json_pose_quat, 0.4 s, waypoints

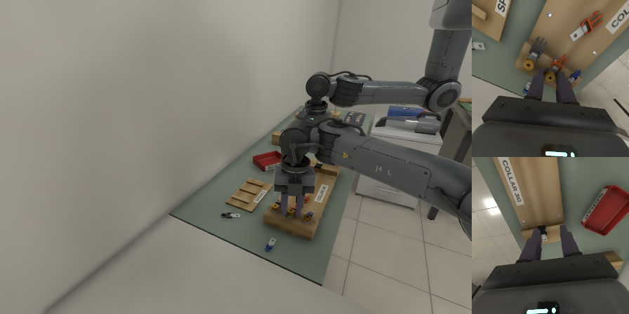R 311 -131 924, 0 0 -100, 100 0 0, 38. L 280 138 858, -1 0 -100, -92 -40 1, 27. Base. Camera 139 614 1279, 48 -74 -47, -85 -53 -4
{"right": {"position": [0.311, -0.131, 0.924], "rotation": [0.000, 0.706, 0.708, 0.000], "gripper": 0.038}, "left": {"position": [0.280, 0.138, 0.858], "rotation": [0.002, 0.836, -0.549, -0.003], "gripper": 0.027}, "base": [0.000, 0.000, 0.000]}

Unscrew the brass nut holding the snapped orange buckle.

{"right": {"position": [0.311, -0.132, 0.924]}, "left": {"rotation": [0.001, 0.519, -0.855, 0.000]}}
